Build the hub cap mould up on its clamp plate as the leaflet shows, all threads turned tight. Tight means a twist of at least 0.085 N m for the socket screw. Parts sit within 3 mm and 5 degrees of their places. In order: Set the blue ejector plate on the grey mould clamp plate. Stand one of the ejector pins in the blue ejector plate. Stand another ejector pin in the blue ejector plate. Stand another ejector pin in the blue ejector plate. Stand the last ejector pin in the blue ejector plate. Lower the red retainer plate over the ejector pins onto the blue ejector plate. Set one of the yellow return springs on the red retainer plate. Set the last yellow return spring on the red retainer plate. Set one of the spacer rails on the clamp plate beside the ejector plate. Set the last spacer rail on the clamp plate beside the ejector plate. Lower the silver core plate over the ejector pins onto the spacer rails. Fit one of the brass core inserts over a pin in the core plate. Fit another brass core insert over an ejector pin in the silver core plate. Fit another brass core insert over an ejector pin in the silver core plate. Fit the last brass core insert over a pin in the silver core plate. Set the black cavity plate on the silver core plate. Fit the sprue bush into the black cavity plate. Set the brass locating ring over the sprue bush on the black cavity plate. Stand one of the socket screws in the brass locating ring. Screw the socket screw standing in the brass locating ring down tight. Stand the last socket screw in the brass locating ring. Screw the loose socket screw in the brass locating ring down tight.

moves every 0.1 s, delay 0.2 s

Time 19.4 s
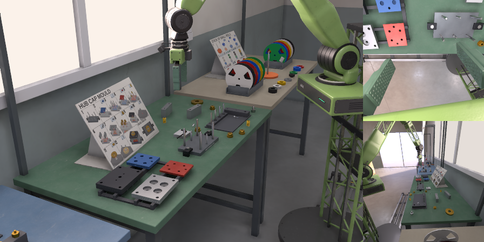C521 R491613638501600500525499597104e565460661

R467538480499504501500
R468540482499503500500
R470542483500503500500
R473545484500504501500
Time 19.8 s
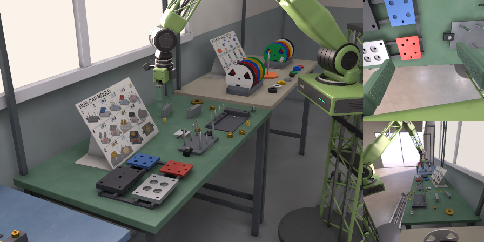C521 R476629630501600500531500595104e549476654

R476546486500504501500
R479548489500504501500
R483551490500504501500
R487551492499504501500
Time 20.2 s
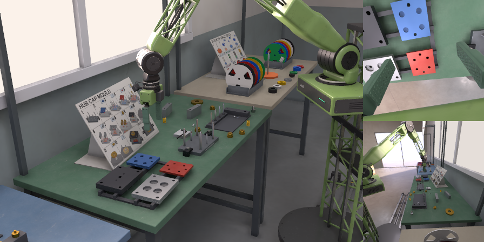C521 R464649623501600500536499593104e535494647

R490550495499503500500
R495542498500503500500
R498531499
R500515499
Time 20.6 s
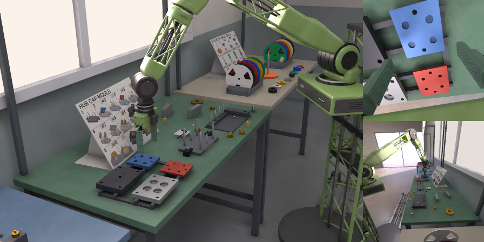C521 R459671620501600500541500591104e524512643

hold
hold
hold
R493506504
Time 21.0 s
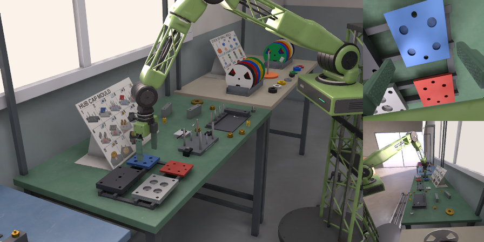C521 R459677620500600500542500591104e521518641

R487511507
R488516507
R492517504
R497516501
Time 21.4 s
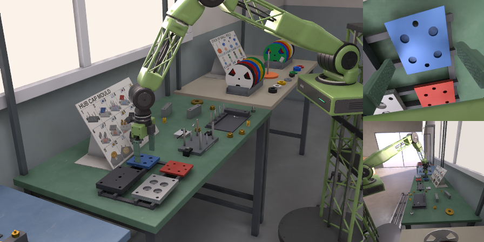C521 R455680622500600500542500591104e519521642

R499513500
R500506500
hold
hold
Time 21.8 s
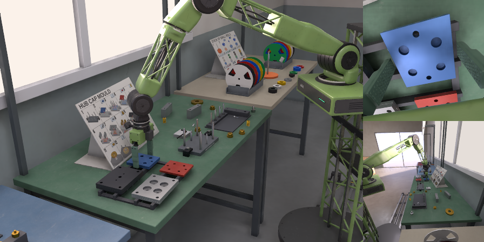C521 R454686622500600500542500591104e516527642

R501500499500500500475
hold
R500500500
hold
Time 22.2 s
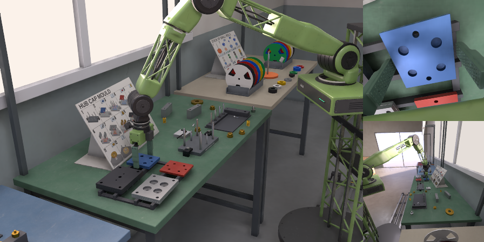C521 R454686622500600500542500591097e516527642

hold
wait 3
R500486500
R500471500
R500461500
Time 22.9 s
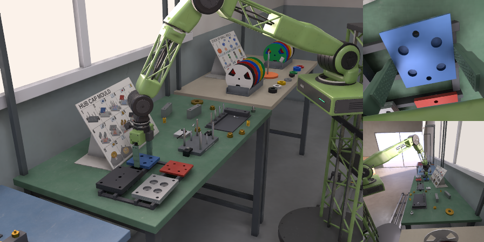C521 R454686622500600500542500591092e516527642

R500460500
R500462500
R500466500
R500480500
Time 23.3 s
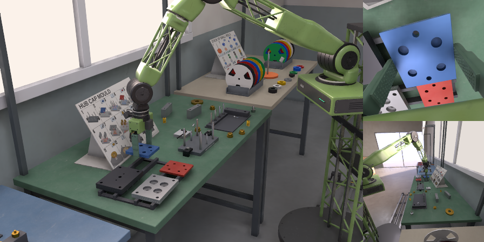C521 R454672622500600500542500591092e520517644

hold
hold
hold
hold
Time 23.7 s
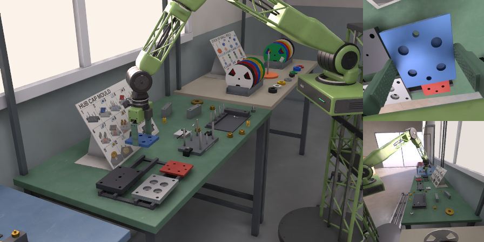C521 R454663622500600500542500591092e524510645

B497496501
R500499500 B492489503
B486481506
B480473508
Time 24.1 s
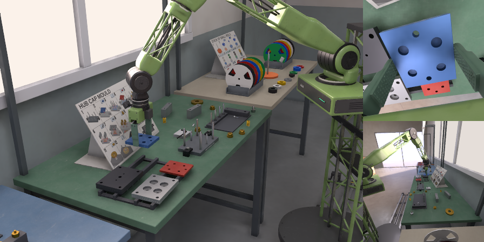C521 R455663623500600500542500591092e524510645

B474466510
B469461511
B466456513
B462452514
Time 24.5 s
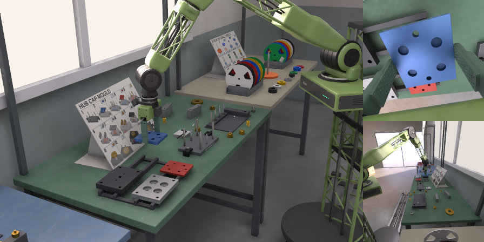C521 R464663631500600500540500592092e532510654

B459449515
B457448516
B455448516
B455449516
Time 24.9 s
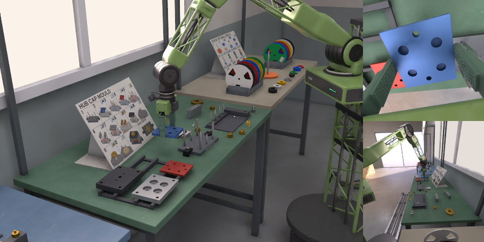C521 R481663645500600500536500593092e547510670

B456451516
B458454514
B461459513
B465464512
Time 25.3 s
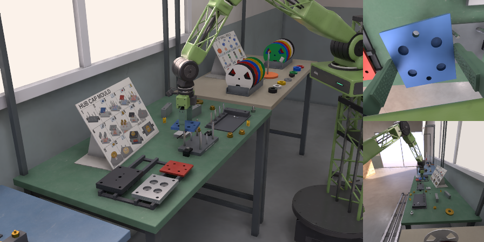C521 R500663660500600500531500595092e564510689

B470469511
B475475508
B481481506
B488488504
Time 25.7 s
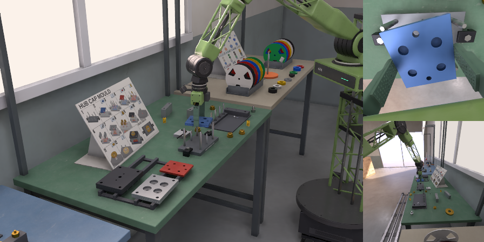C521 R514663671500600500528500596092e578510703

B495495502
hold
hold
hold
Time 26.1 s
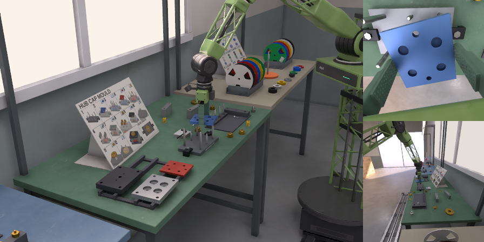C521 R518663674500600500527500596092e583510708

hold
hold
R497489497500504500500
R493482494500508500500
R489499491500511500500
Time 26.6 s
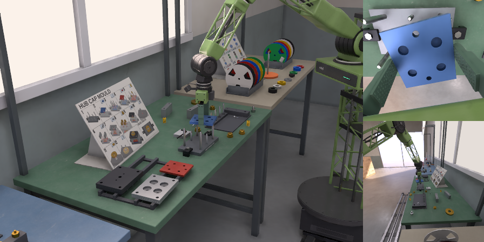C521 R518663674500600500527500596092e583510708

R487525490500512500500
R490535493500511500500
R496527497500509500500
R500514500
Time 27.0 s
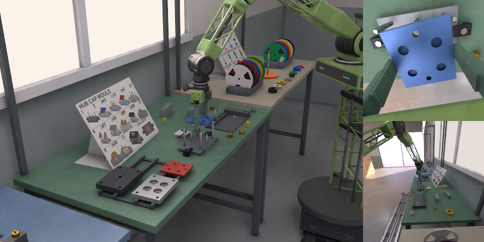C521 R514664671501600500541499591092e581514706

hold
hold
hold
R499504500
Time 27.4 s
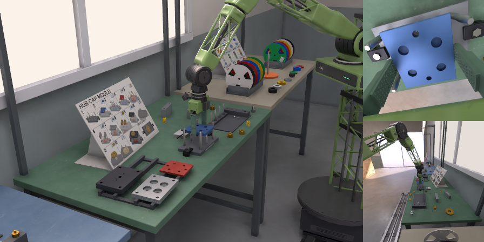C521 R513672670501600500548499588092e578521705

R499507501
R500508501500501501500
R500509500
R501514500500500500500
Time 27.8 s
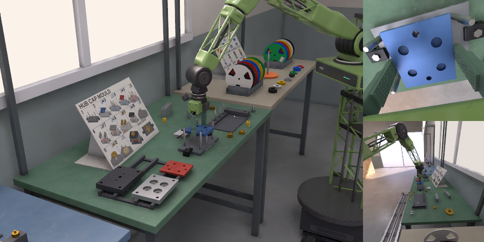C521 R512674670501600500548499588092e578522705

R500519500
R500520500
R500519500
R500514500
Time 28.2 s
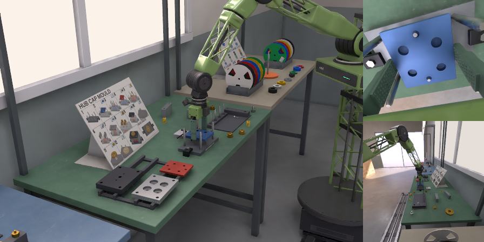C521 R512680670500600500549500587092e576526703

R500508500
hold
hold
hold
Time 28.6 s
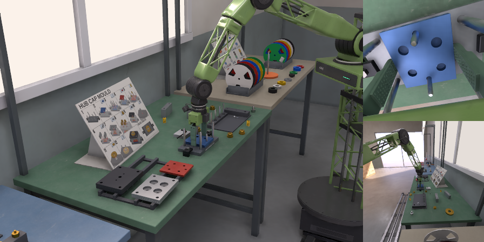C521 R512687670500600500549500587092e574531702

hold
R500500500500500500512
hold
hold
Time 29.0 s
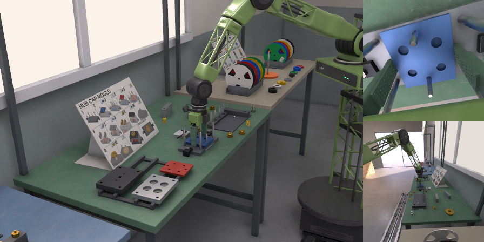C521 R512687670500600500549500587092e574531702

hold
R500493500
R500479501
R503466507500500500460
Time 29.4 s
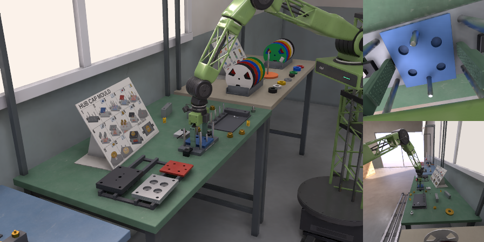C521 R512687670500600500549500587104e574531702

R506459518500500500460
R510462530500500500460
R513469540500500500460
R514477546500500500460
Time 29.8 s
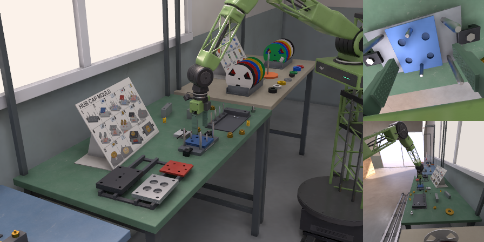C521 R514672675500600500549500587084e577520706

R515483549500500500463
R516488550
R516492550
R516498551500501499500
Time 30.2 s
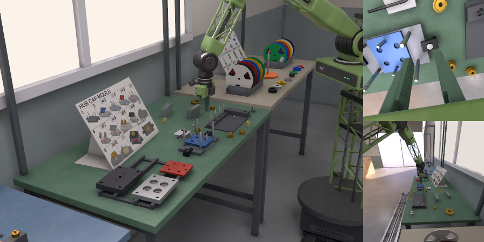C521 R521663695499600500549501587027e581505719

R517504551
R515512544
R510520533
R506519520501500500500
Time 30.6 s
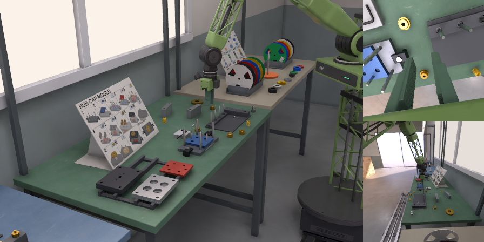C521 R527662715500600499549501587026e581498733

R503510508
hold
hold
hold
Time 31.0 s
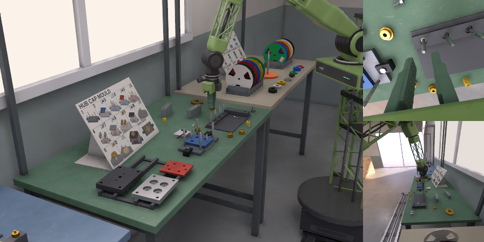C521 R530669724500600500549500587026e577501738

hold
hold
R499500499
hold
hold
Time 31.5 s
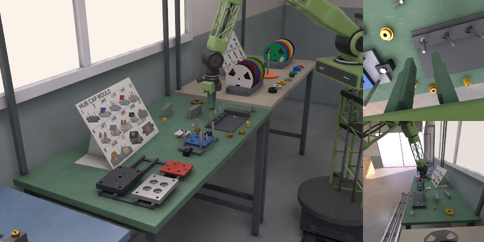C521 R530669724500600500549500587026e577501738

hold
R501511501
R501522502
R500525501
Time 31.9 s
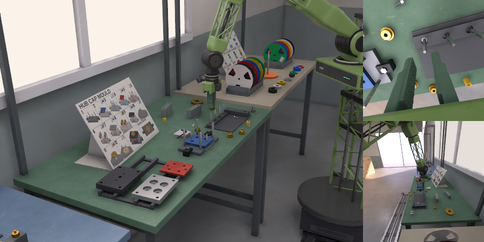C521 R530669724500600500549500587026e577501738

R500521500
R500517500
R500515500
R500509500
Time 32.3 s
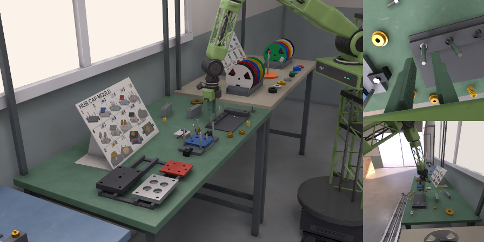C521 R530679724500600500549500587026e573508737

hold
hold
R500500500500500500474
hold
hold
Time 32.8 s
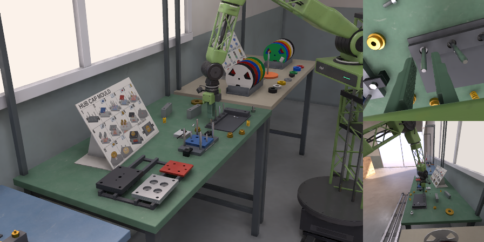C521 R530682724500600500549500587026e571511736

hold
hold
hold
hold
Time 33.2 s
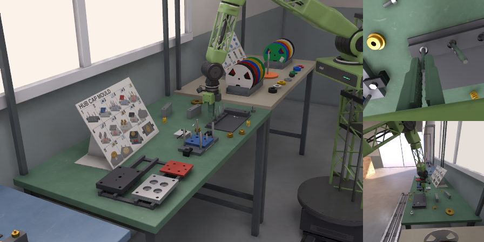C521 R530682724500600500549500587007e571511736

hold
R500485500
R500470499
R498459494
R494457486
R488461472
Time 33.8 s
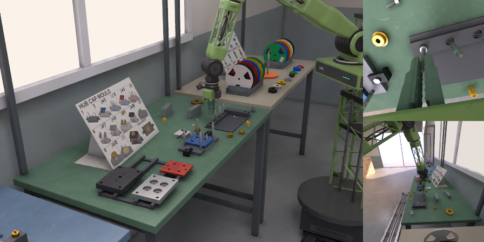C521 R530676724500600500549500587007e574506737

R483467460
R479479453
R478486451
R477493449
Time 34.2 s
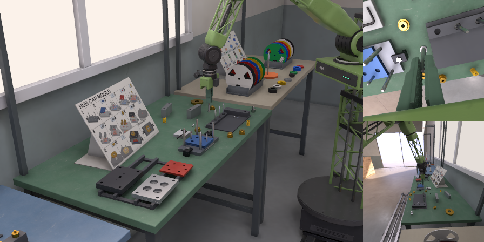C521 R525659713500600500549500587007e582497732

R477500448
R477508449
R477514451
R480523454
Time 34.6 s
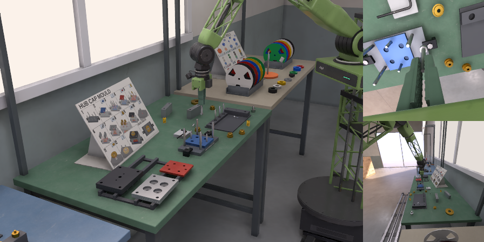C521 R516655691500600501549499587007e582503720

R482531459
R488535472
R493534485
R497520494
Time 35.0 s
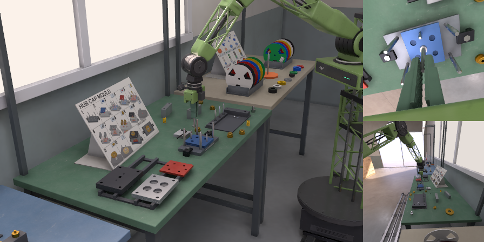C521 R507665671500600501549499587007e578518707

R499507498
hold
hold
hold
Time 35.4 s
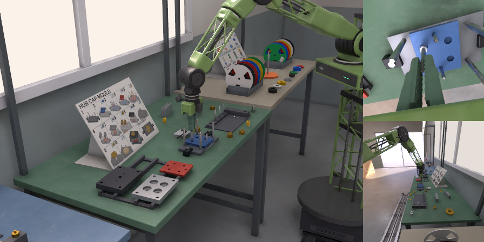C521 R505674667500600500549500587007e575527704

hold
R500501500
R500503500
R500505500
R500506500
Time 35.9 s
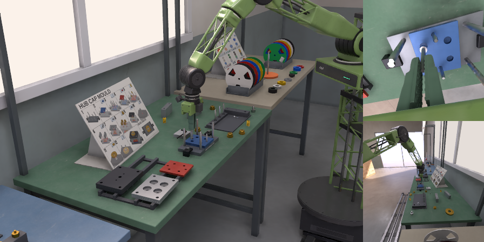C521 R505674667500600500549500587007e575527704

R500506500
R500506500
R500505500
R500504499
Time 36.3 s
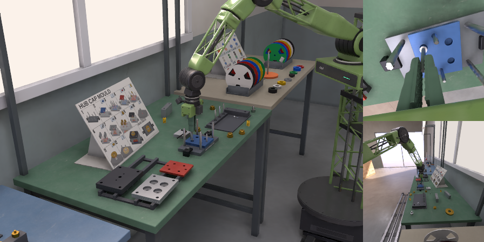C521 R505676667500600500549500587007e575528704

R500502499
R500501500
hold
hold
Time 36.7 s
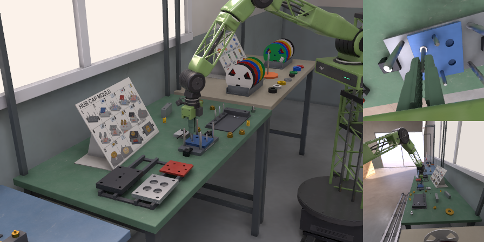C521 R505678667500600500549500587007e574530703

R500500500500500500513
hold
hold
hold
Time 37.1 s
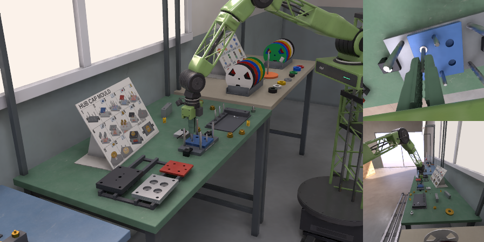C521 R505678667500600500549500587008e574530703

R500496500
R500484500
R502475505500500500506
R509475519
